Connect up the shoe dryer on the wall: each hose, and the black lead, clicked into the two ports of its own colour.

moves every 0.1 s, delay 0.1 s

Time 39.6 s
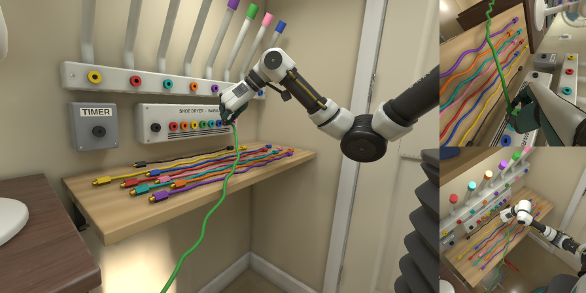C512 R501510423473571564425526439002t517535623i516561625m507545563r490543556l478542551e586513377

R473502501499490499500t500526489i505471487
R486501502t501531485i506468484
R494499501500498501500t500524490i504475489
Rt500518494i503481493
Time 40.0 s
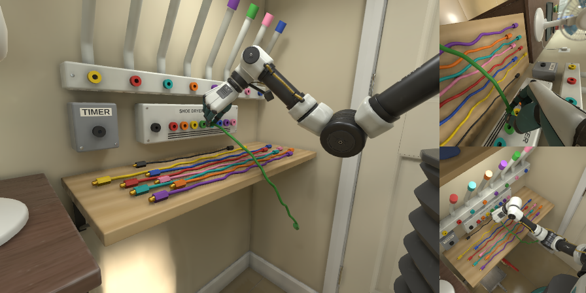C512 R493512424468572561431526432003t516535624i516561626m507545562r490544555l478543550e578510375

R500498500
Rm500500501
Rt503519493l500499501
hold
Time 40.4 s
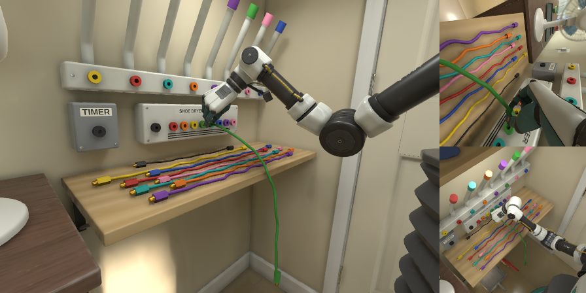C512 R493512425467572561431526432004t515534624i517561626m507545562r490544555l478542550e578510375

hold
hold
hold
hold
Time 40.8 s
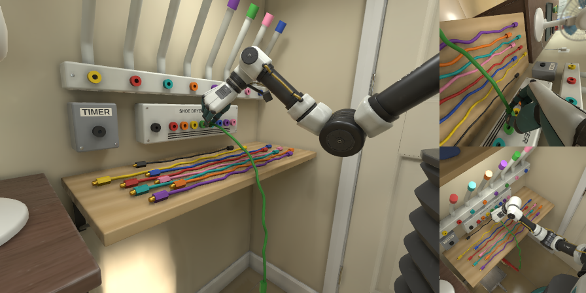C512 R493512425467572561431526432004t515534624i517561626m507545563r490544555l478542551e578510375

hold
hold
hold
hold
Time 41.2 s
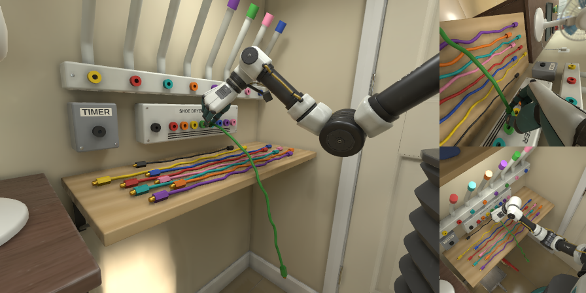C512 R493512425467572561431526432004t516534624i517561626m507545563r490544555l478542551e578510375

hold
Rt503519493i502481493r499499501
hold
hold
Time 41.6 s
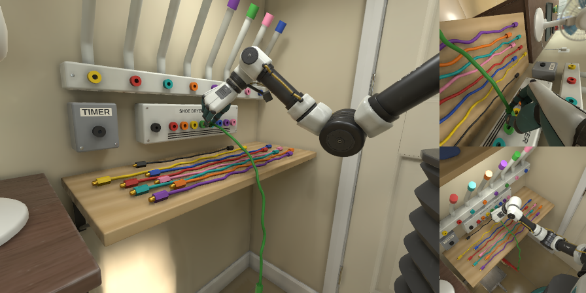C512 R493512425467572561431526432004t516534624i516561626m507545563r490543556l478542551e578510375

hold
hold
hold
hold
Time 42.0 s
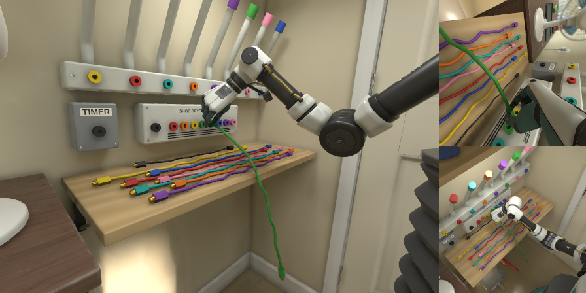C512 R493512425467572561431526432004t517534624i516561626m507545563r489543556l478542551e578510375

hold
hold
hold
hold
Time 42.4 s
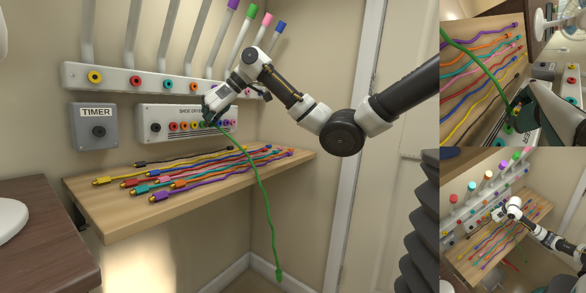C512 R493512425467572561431526432004t517534624i516561626m507545563r489543556l478542551e578510375

hold
hold
hold
hold
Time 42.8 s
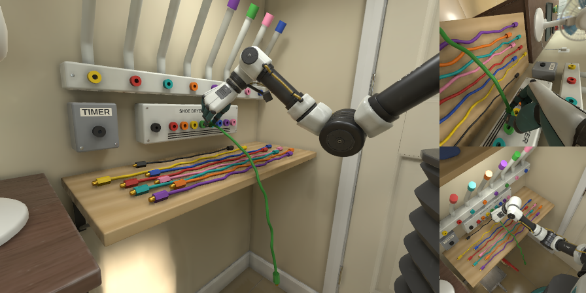C512 R493512425467572561431526432004t517534624i516561626m507545563r489543556l478542551e578510375

Rt500519493
hold
hold
R501500503501500501500
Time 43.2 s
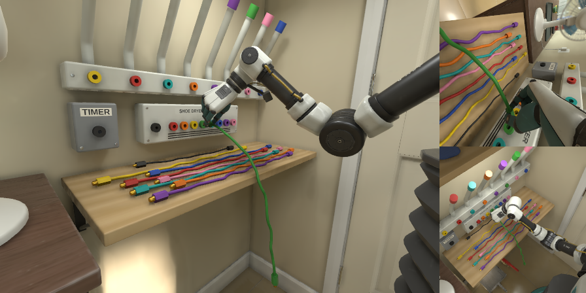C512 R493512425467572561431526432004t517534624i516561626m507545563r489543556l478542551e578510375

R502501508502499503500
R502502511504499504500
R502502510504499504500
R501501506
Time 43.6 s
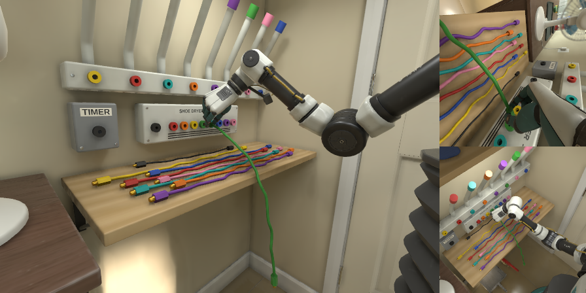C512 R493513428464568563431526432004t517534624i516561626m507545563r489543556l478542551e581510377

R501500503
hold
hold
hold
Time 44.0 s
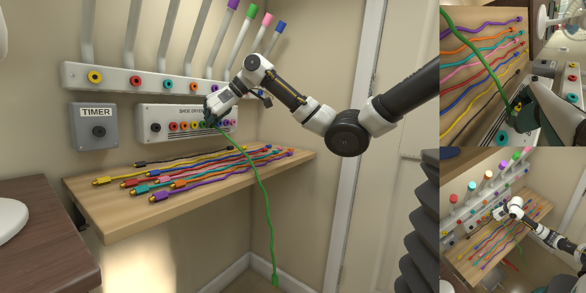C512 R493513429463568564431526433004t517534624i516561626m507545563r489543556l478542551e582510377

hold
hold
Rt499519493
hold
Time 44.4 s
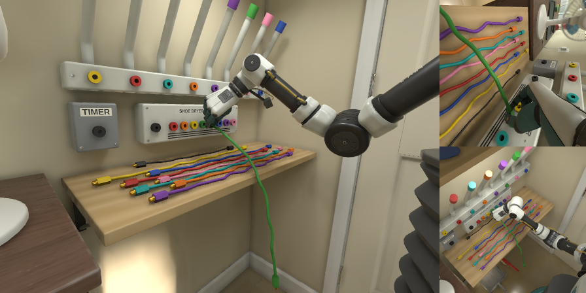C512 R493513429463568564431526433004t517534624i516561626m507545563r489543556l478542551e582510377

hold
hold
hold
hold
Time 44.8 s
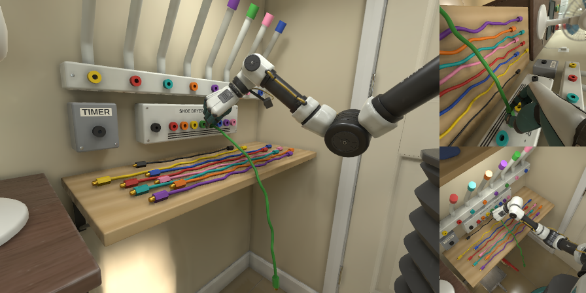C512 R493513429463568564431526433004t516534624i516561626m507545563r489543556l478542551e582510377

hold
hold
hold
hold
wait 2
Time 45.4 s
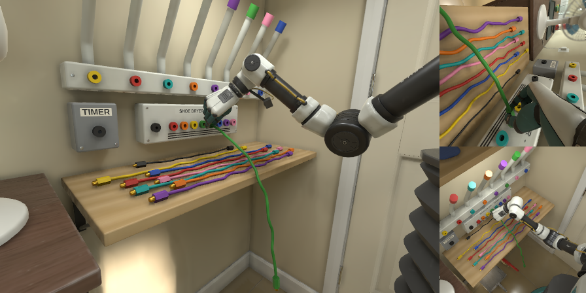C512 R493513429463568564431526433004t516534624i516561626m507545563r489543556l478542551e582510377

hold
hold
R500498500500498500500
R499498503499496499500
R497499507499494498500
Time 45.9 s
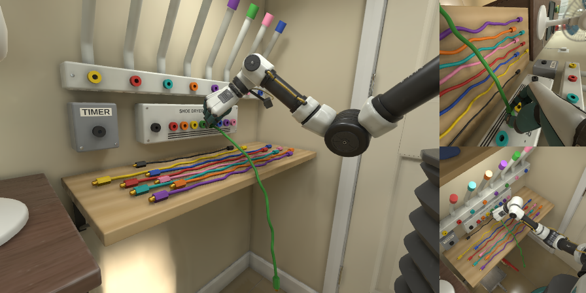C512 R493514430462568562433526430004t516534624i516561626m507545563r489543556l478542551e582510378

R495499509498494498500
R494499508499496498500
R494498505
R495498503t499522491i504477491
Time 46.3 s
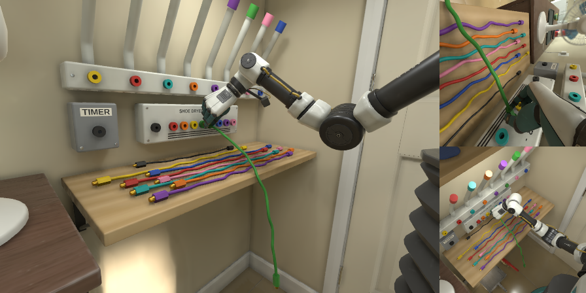C512 R491514432460570559437526427003t518535624i516561626m507545563r489543556l478542551e579506379

Rt499526489i505473488
R498498502t498529486i505470485
Rt498532484i505466482
Rt499535481i508463479
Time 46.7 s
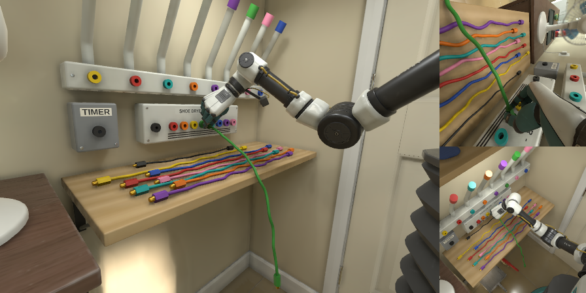C512 R491514433460570559437526427002t519536623i515561626m507545563r489543556l478542551e578506379

Rt499536480i508461477
hold
hold
hold
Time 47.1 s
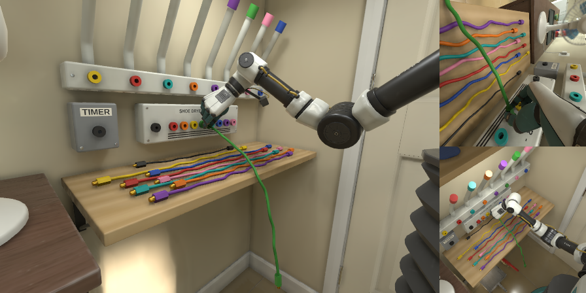C512 R491514433460570559437526427001t519537623i516561626m507545563r489543556l478542551e578506379

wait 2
R499496503498498499500
R499495504497495497500t498535481i508460477
R499495505497495497500
R499496504498497498500
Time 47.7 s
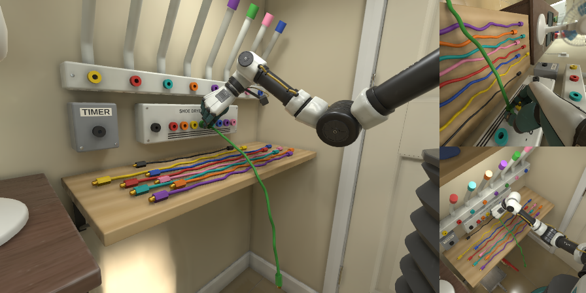C512 R491514433460573555441526424001t519537623i516562626m507545563r489543556l478542551e576503381

R498496503499499499500
hold
R498497502t497534482i508459476
hold
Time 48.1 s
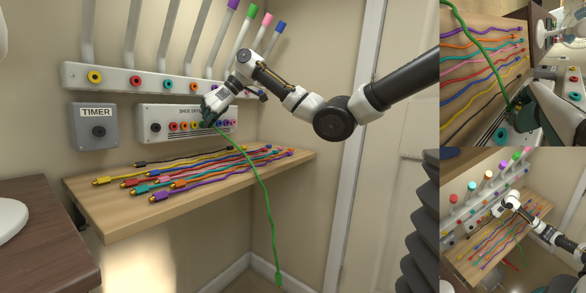C512 R491513433460575553443525422001t519537623i516562626m507545563r489543556l478542551e575502381

hold
R501498500
R503498497
R506498495t496534482
R506498493
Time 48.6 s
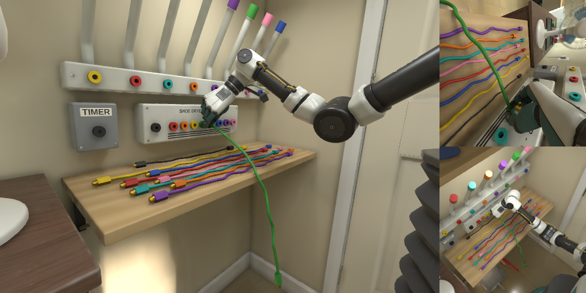C512 R492514433460574554442525422002t517536623i516561626m507545563r489543556l478542551e577503381

R506498493
hold
hold
Rt503528487i506465482r500501499
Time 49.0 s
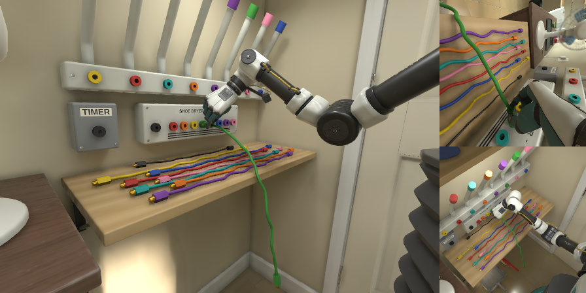C512 R493514431460574554442525422001t508538622i516561626m507545563r489543556l478542551e579504381

Rt505520492i504472487m500501498l500501499
Rt508513496i503479492
Rm500500499
Rt507515495i501480492m500499501l501500500
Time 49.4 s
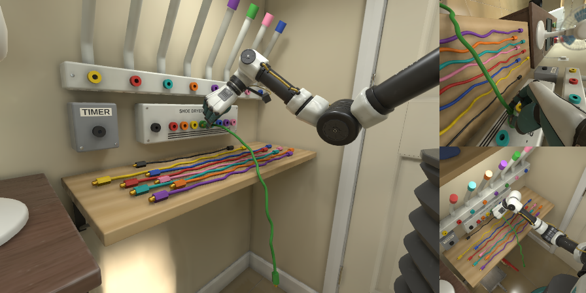C512 R493514432460574554442525422003t511535623i518560626m507546561r489544555l477543550e579504381

hold
R501497498
Rt503518494i503481493
hold
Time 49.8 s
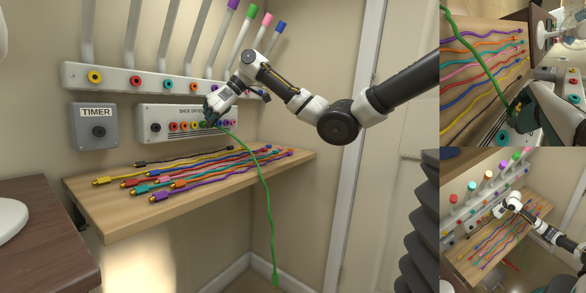C512 R493513431460574554442525422004t513534624i515560625m507545562r490544555l478542550e579504381

hold
R501498499
hold
Rt503519493
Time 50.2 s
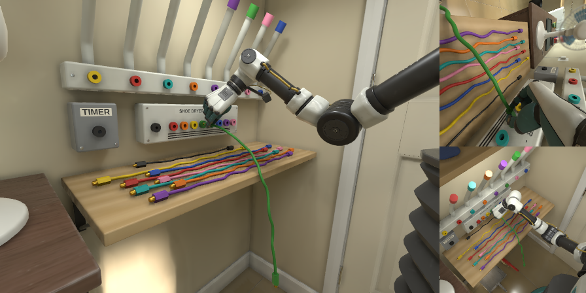C512 R493513431460574554442525422004t513534624i515560625m507545562r490544555l478542550e579504382

hold
hold
hold
hold
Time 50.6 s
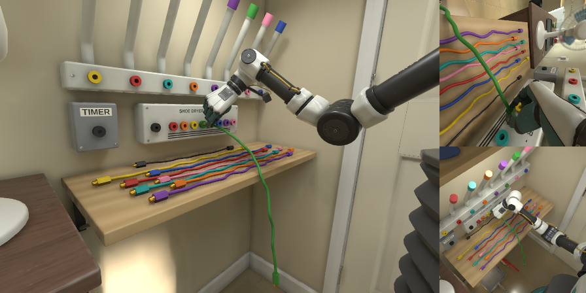C512 R493513431460574554442525422003t514534624i515560625m507545562r490544555l478542550e579504382

hold
hold
hold
hold
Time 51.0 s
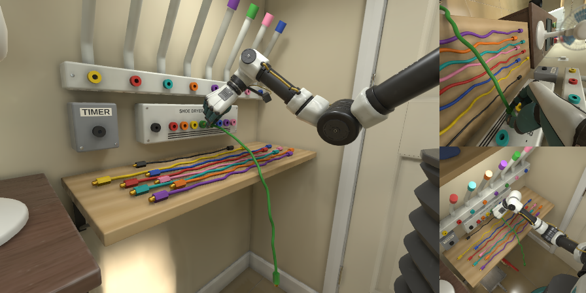C512 R493513431460574554442525422003t514534624i515560625m507545562r490544555l478542550e579504382

Rt503519493
hold
R500498499501500500500
R500499498501501501500
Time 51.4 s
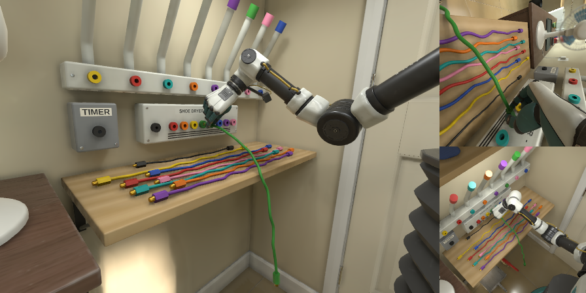C512 R493513431460574554442525422003t515534624i515560625m507545562r490544555l478542550e579504381

R500500498502503502500
R500500498502504503500
R499500498503505503500
R498500499503505503500
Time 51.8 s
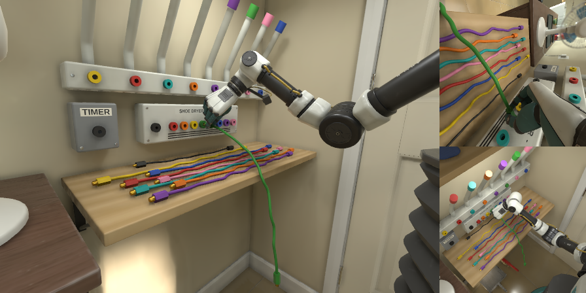C512 R493514432461571558437526426003t515534624i515560625m507545562r490544555l478542550e580506380

R497501500503504502500
R495500503
R496498503
hold
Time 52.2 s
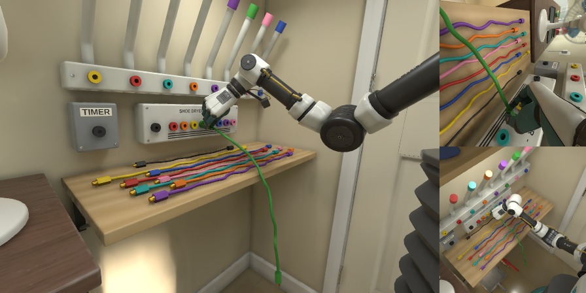C512 R491514432461569561435526429003t517534624i515560625m507545562r490544555l478542550e579507379

Rt501522492i504478491m500500501r500500501
R499498501t501526489i505474488
Rt502530487i506470486
Rt502534483i507466482
